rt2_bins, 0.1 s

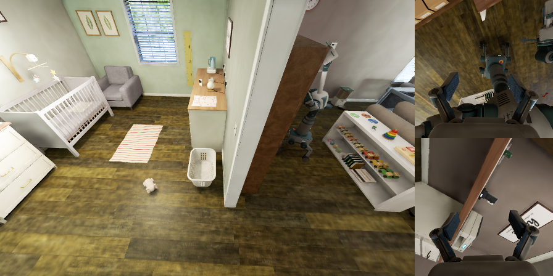R 530 -87 30, 94 31 -13, -6 54 84, 96. L 347 162 288, 0 0 -100, 0 -100 0, 96. Base. Camera 537 2338 1233, 33 -64 -69, -88 -47 1

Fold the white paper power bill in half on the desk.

0 127 127 127 128 129 127 0 128 128 128 128 128 128 0 128 128 128
